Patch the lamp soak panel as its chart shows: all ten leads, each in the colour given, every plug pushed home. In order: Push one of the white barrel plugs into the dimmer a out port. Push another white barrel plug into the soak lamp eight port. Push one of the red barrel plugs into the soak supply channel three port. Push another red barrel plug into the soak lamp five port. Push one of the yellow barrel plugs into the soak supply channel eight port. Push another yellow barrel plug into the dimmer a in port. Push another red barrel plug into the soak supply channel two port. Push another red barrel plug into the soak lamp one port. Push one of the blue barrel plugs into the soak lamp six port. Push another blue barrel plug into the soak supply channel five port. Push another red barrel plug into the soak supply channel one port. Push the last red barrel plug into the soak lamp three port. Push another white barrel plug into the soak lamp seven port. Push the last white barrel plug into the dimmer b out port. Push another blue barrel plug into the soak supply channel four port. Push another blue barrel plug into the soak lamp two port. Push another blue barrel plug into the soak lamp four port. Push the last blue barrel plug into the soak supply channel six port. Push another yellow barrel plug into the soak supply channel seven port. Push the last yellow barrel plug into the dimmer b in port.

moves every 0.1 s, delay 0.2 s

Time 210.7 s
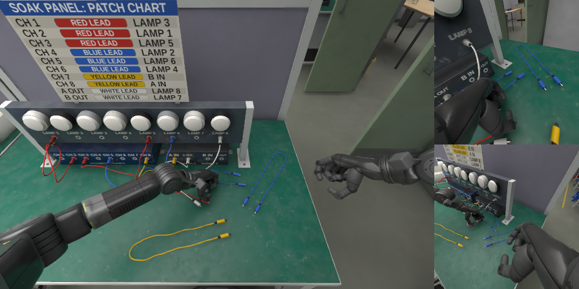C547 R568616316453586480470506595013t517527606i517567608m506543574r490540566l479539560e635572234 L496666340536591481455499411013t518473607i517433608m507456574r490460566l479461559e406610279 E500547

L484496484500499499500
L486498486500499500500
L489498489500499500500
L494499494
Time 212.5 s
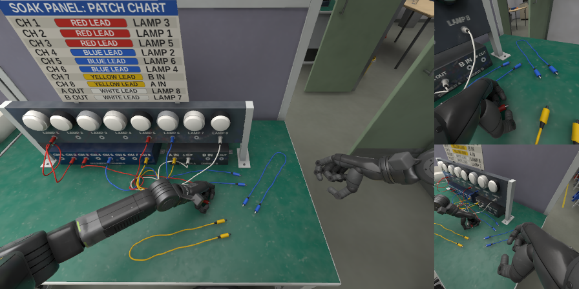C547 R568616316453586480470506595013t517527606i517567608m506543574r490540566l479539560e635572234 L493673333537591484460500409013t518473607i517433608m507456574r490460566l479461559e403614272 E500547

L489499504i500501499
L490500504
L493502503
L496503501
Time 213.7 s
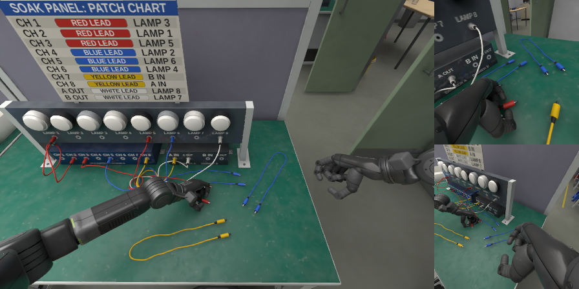C547 R568616316453586480470506595013t517527606i517567608m506543574r490540566l479539560e635572234 L488674335537591484460500409013t518473606i518434607m507456574r490460566l479461559e401612272 E500547

hold
Lt498500501
hold
Lt499495501i500505501
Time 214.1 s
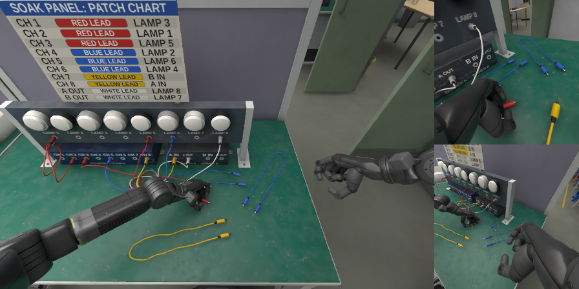C547 R568616316453586480470506595013t517527606i517567608m506543574r490540566l479539560e635572234 L488674335537591484460501408012t517472606i518434608m507456574r490460566l479461559e401612272 E500547

Lt500495500i500505500
Lt500496500i500505500
Lt500498500i501505500
Li501505500
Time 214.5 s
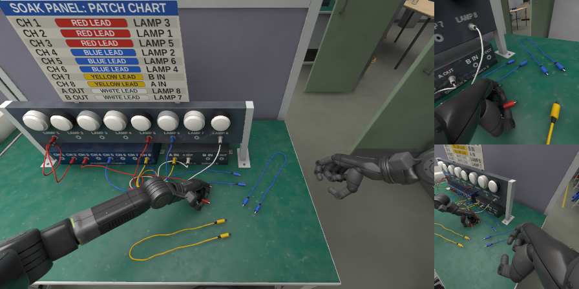C547 R568616316453586480470506595013t517527606i517567608m506543574r490540566l479539560e635572234 L488674335537591484460501409008t518469606i518437608m507456574r490460566l479461559e401612272 E500547

Lt500498500i501505500
Lt499497500i500505500
Lt500498499i500503498
Lt501490495i502509494m500500497r500500497l500499498
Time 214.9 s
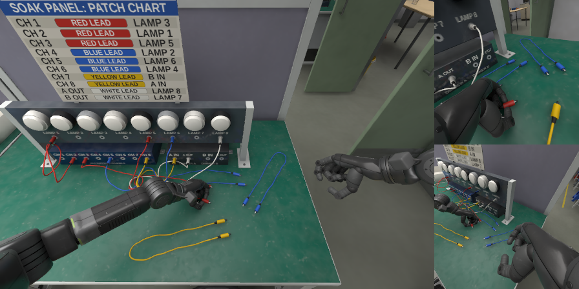C547 R568616316453586480470506595013t517527606i517567608m506543574r490540566l479539560e635572234 L488674335537591484460501409003t518467606i519442608m507456574r490460566l479461559e401612272 E500547

Lt502483490i504515489
L499499499t501482490i503516489m500500497r500500497l501500497
L499493499t501481490i503518489m500500497r500500497l501500498
L499485498t501483491i503516491m500500497r500500497l501500498
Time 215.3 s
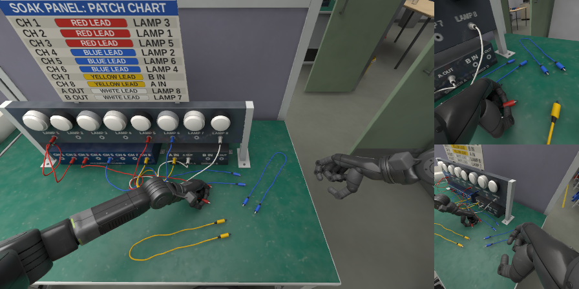C547 R568616316453586480470506595013t517527606i517567608m506543574r490540566l479539560e635572234 L488674335537591484460500409000t519465605i519444607m507456572r490460564l479460558e401612272 E500547

L499478497500499500500t501487494i502513494m500500497r500500497l500500498
L500476489499494500500t501492496i501508496m500500497r500500497l500500498
L500478476498485501500m500500497l500500498e493508479
L499483466497478501500t502491495i502509494m500500497r500499497l500499498
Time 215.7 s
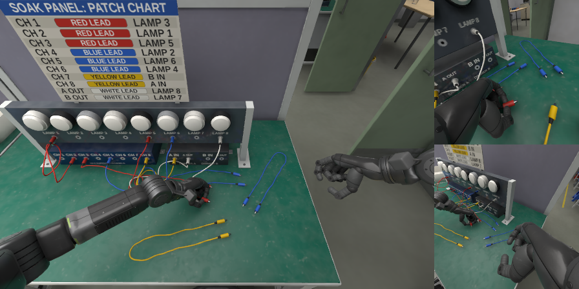C547 R568616316453586480470506595013t517527606i517567608m506543574r490540566l479539560e635572234 L488671335537591484460500408000t517465606i519444607m507456568r490460561l479460555e399611272 E500547

L496487463496474500500t502488494i502511493m500500497l500499498
L488491470496473500500t502486493i502513492m500499498
L478493480495472500500t503484491i500514491r499499499l500499499
L471494490494472500500t504482489i501516489
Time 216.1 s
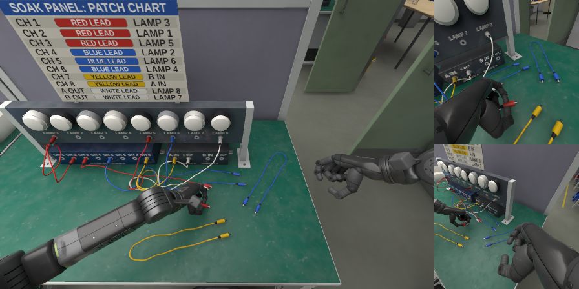C547 R568616316453586480470506595013t517527606i517567608m506543574r490540566l479539560e635572234 L487662323540591491486496401000t517465606i522444608m507456564r490459557l479459552e398616260 E500547

L468495493493472499500t504481488i504517488r500498499
L466495494494473498500
L466495494494473498500e496501483
L466495495494473498500e497500486
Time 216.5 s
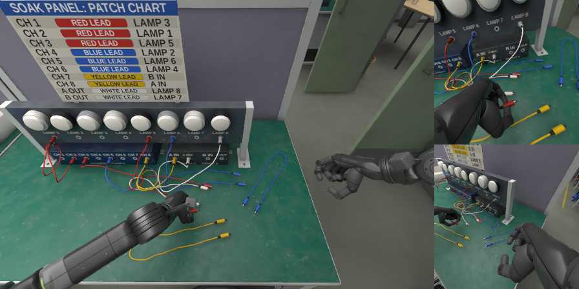C547 R568616316453586480470506595013t517527606i517567608m506543574r490540566l479539560e635572234 L477659318542591500525488404000t518465606i519444607m507455563r490458556l478458551e398620249 E500547

L467495495494473497500e498501486
L466495496495472496500e499501485
L466495496495472496500
L466494496495473496500
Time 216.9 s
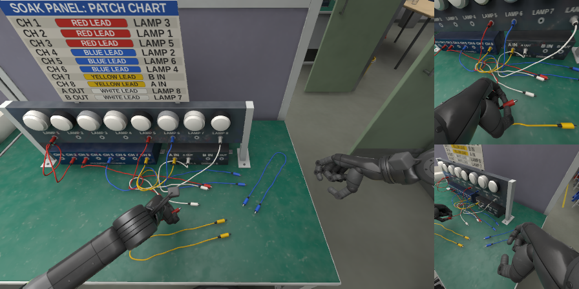C547 R568616316453586480470506595013t517527606i517567608m506543574r490540566l479539560e635572234 L464657316544589510558480421000t518465606i519444607m507455563r490457556l478458551e396621242 E500547

L467495495496473495500
L468495496497474495500
L472496497497477496500
L480497498498484497500t502483490i503516490
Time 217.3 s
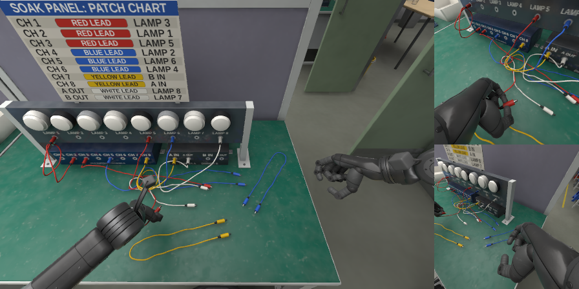C547 R568616316453586480470506595013t517527606i517567608m506543574r490540566l479539560e635572234 L450655314544587522582471451000t518465605i519444607m507455563r490457556l478458551e396621235 E500547

L490499499t502487493i503512493m500499499l500499499
Lt501492496i501508496r499499499
hold
hold
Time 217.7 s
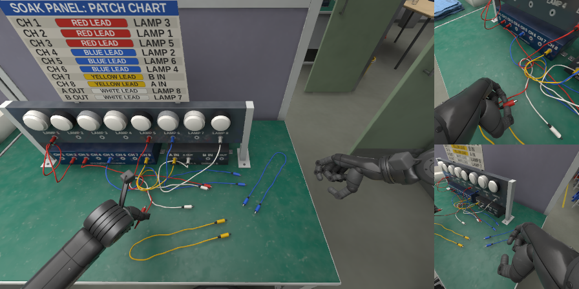C547 R568616316453586480470506595013t517527606i517567608m506543574r490540566l479539560e635572234 L442653313542586529590466471000t518465606i519444607m507455563r490457556l478458551e397622232 E500547

Ll500501500
hold
L500500502
Le499499503
L500500501
hold
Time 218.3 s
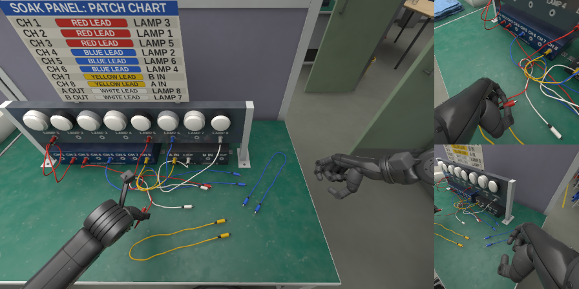C547 R568616316453586480470506595013t517527606i517567608m506543574r490540566l479539560e635572234 L442654313542586529590466471001t518465606i519444608m507454562r489456555l477458550e397622232 E500547

hold
B500502500
B500507500
B500514500
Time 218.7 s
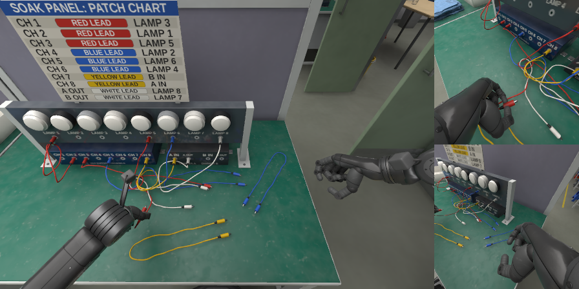C547 R568616316453586480470506595013t517527606i517567608m506543574r490540566l479539560e635572234 L442654314542586529590466471001t518465606i519444608m507454562r489456555l477458550e396622233 E500547

B500523500
B500531500
B500539500
B500545500
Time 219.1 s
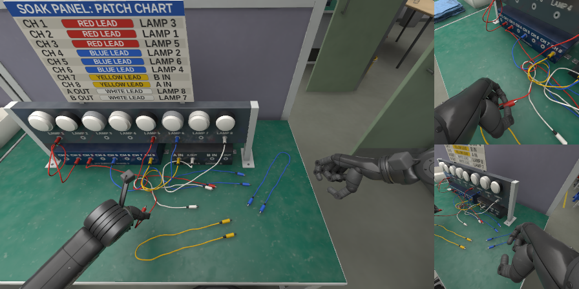C547 R567616316453586480469505595013t517527606i517567608m506543574r490540566l479539560e634572234 L441653314542586529590466471001t518465606i519444608m507454562r489456555l477458550e395621232 E500547

B500551499
B500556499
B500561500
B500565500
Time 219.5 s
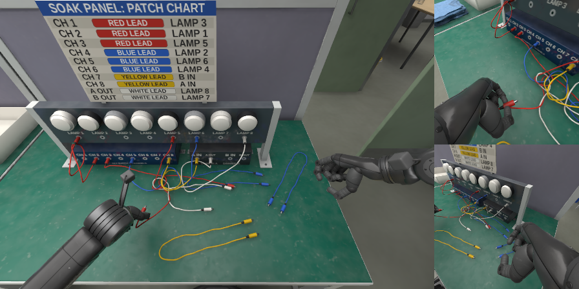C547 R568616316453586480469506595013t517527606i517567608m506543574r490540566l479539560e638572234 L442654314542586529590466471001t518465606i519444608m507454562r489456555l477458550e398621232 E500547

B501569500
B501572499
B500573500
B500574500
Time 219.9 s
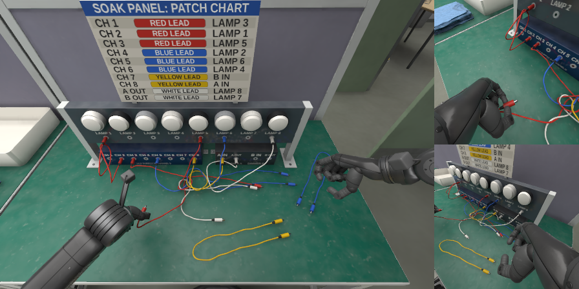C547 R568616316453586480470506595013t517527606i517567608m506543574r490540566l479539560e638572234 L442654314542586529590466471001t518465606i519444608m507454562r489456555l477458550e399622233 E500547

B500573500
B500571499
B500570499
B500566500
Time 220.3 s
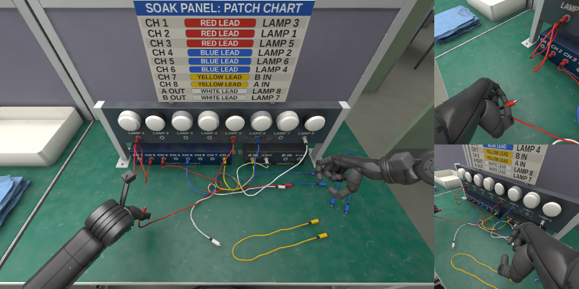C547 R568616316454586480470506595013t517527606i517567608m506543574r490540566l479539560e639572234 L442654314542586529590466471001t518465606i519444608m507454562r489456555l477458550e401622233 E500547

B500563500
B500558500
B500553499
B500547500
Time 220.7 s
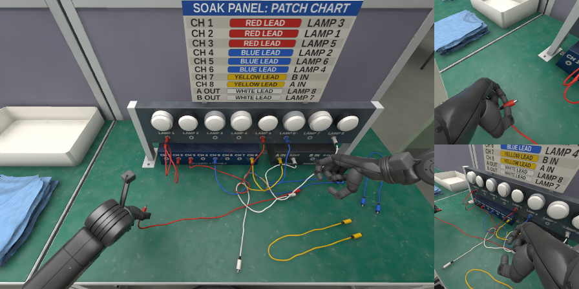C547 R569616316454586480470506595013t517527606i517567608m506543574r490540566l479539560e636572234 L443654314542586529589466471001t518465606i519444608m507454562r489456555l477458550e397622233 E500547

B500540500
B500533500
B500526499
B500517500
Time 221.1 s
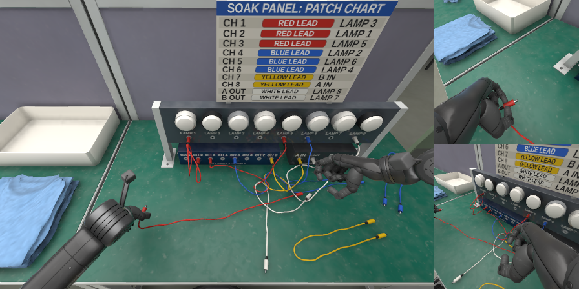C547 R569616316454586480470506595013t517527606i517567608m506543574r490540566l479539560e638572234 L443654314542586529589466471001t518465606i519444608m507454562r489456555l477458550e399622233 E500547

B500509500
hold
hold
hold
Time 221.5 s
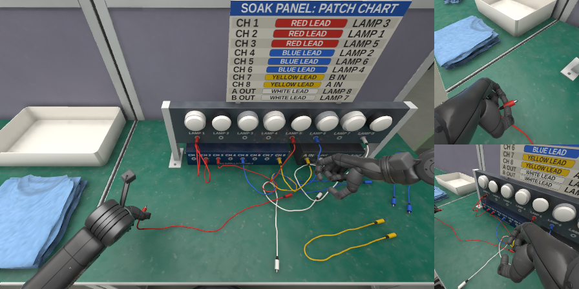C547 R569616316454586480470506595013t517527606i517567608m506543574r490540566l479539560e636572234 L443654314542586529589466471001t518465606i519444608m507454562r489456555l477458550e398622233 E500547

hold
hold
hold
L488501500500497499500
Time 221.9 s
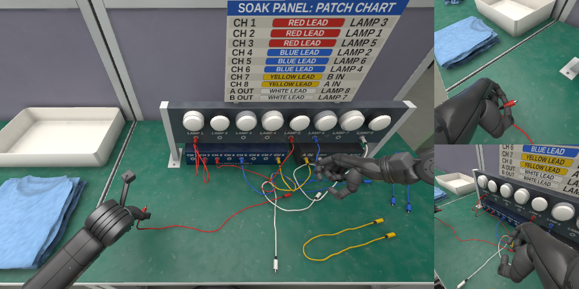C547 R568616316453586480470506595013t517527606i517567608m506543574r490540566l479539560e635572234 L442654314542586529590466471001t518465606i519444608m507454562r489456555l477458550e396622233 E500547

L476501498499494497500
L462502497499491495500
L452503496499489494500e478480477
L443504496499487494500e477476475
